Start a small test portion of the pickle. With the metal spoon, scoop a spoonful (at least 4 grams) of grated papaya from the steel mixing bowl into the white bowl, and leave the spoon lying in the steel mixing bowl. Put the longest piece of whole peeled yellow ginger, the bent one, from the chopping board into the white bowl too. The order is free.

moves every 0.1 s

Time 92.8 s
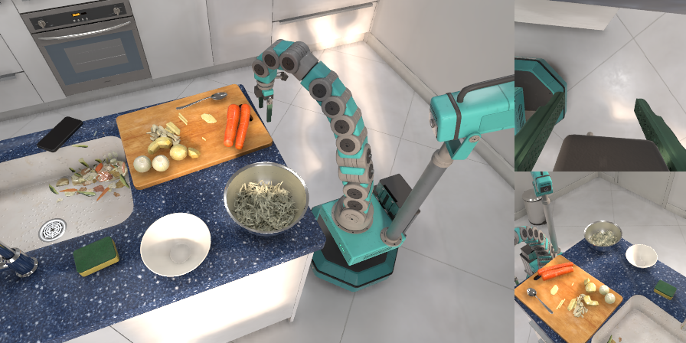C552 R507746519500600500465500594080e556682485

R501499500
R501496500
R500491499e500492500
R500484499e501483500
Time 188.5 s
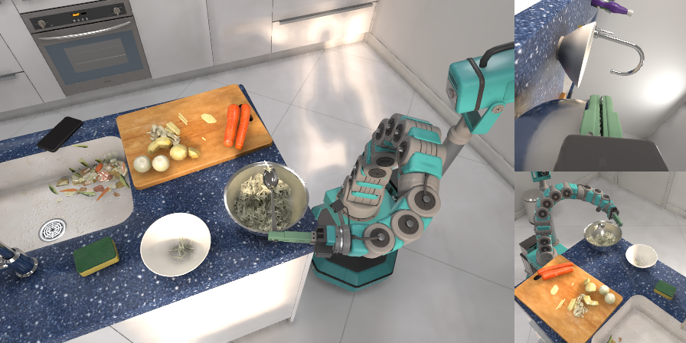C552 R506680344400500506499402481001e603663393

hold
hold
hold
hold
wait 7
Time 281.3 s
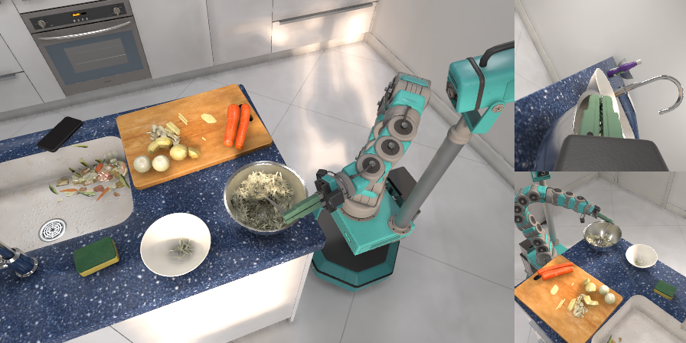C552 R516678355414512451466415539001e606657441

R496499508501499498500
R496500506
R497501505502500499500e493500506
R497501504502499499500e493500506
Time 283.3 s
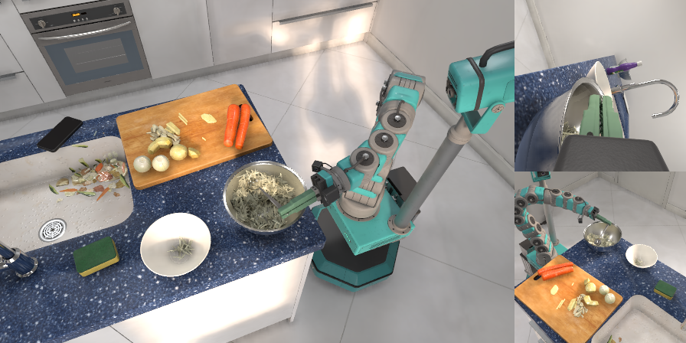C552 R514678358414515451470409527001e603657445

R499499501501500501500
hold
hold
hold
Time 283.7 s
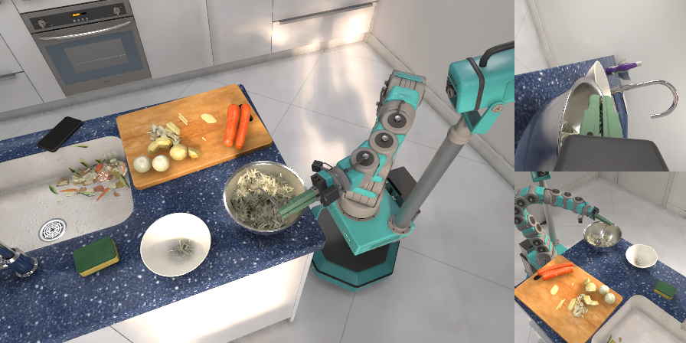C552 R514678358414514451470408526001e603657444

hold
hold
hold
hold
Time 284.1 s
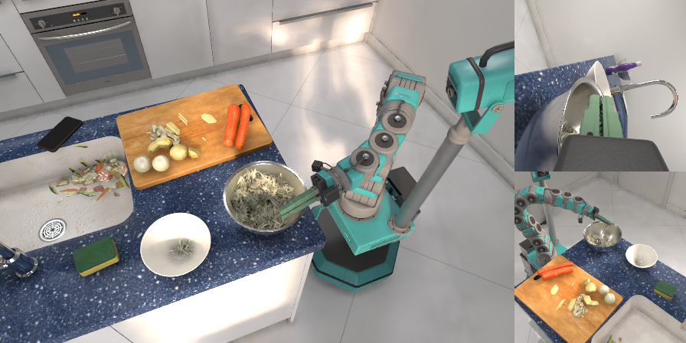C552 R514678358414514452470408526001e604657444

hold
hold
hold
hold
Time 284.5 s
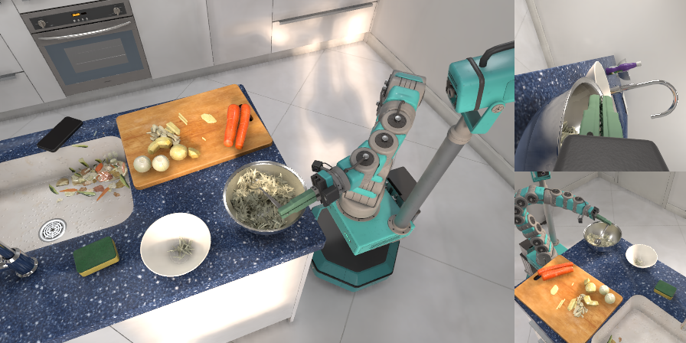C552 R514678358414514451470408526001e603657444

hold
hold
hold
hold
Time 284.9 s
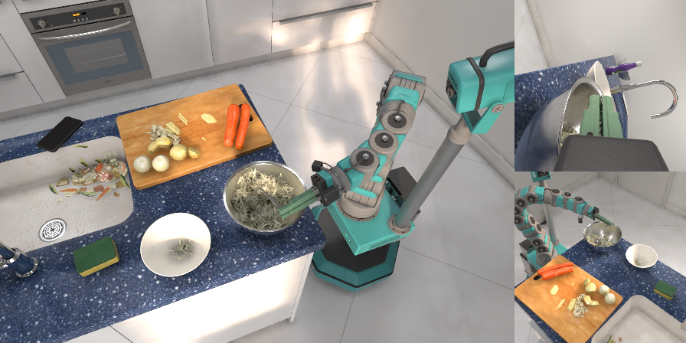C552 R514678358414514451470408526001e603657444

hold
hold
hold
hold
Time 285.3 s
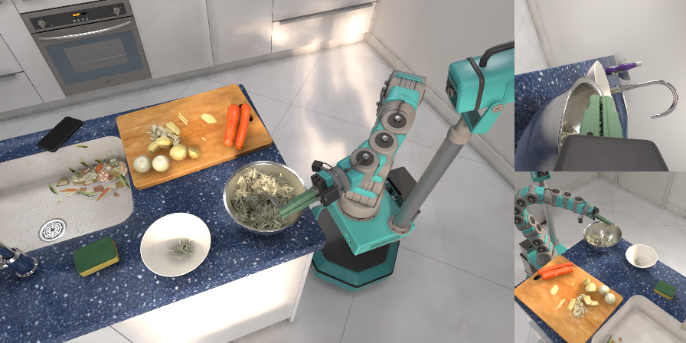C552 R514678358414514451470408526001e603657444

hold
hold
hold
hold
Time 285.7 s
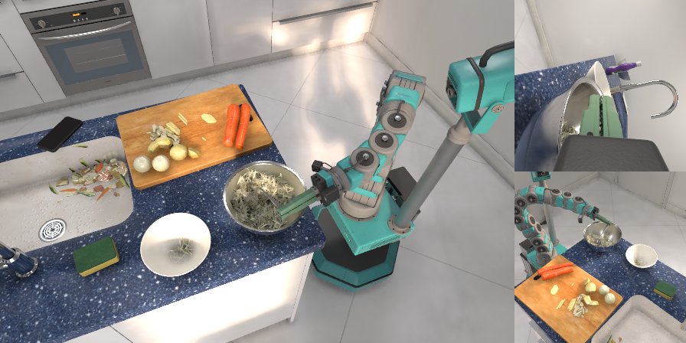C552 R514678358414514451470408526001e603657444

hold
hold
hold
hold
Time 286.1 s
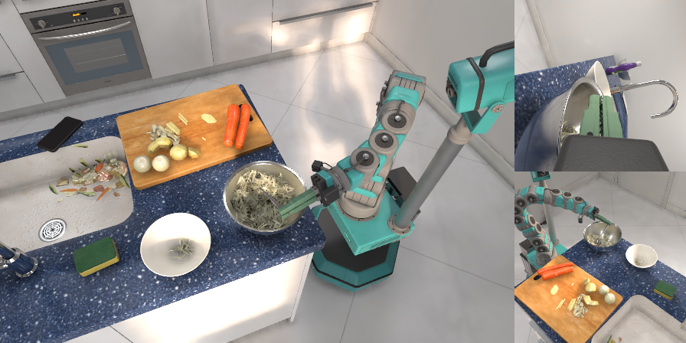C552 R514678358414514451470408526001e604657444

hold
hold
hold
hold
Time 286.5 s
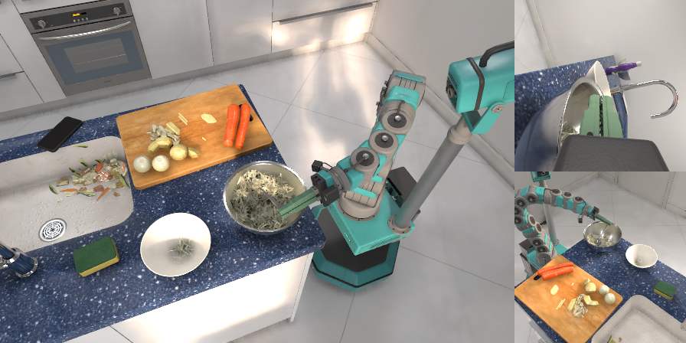C552 R514678358414514452470408526001e603657444

hold
hold
hold
hold
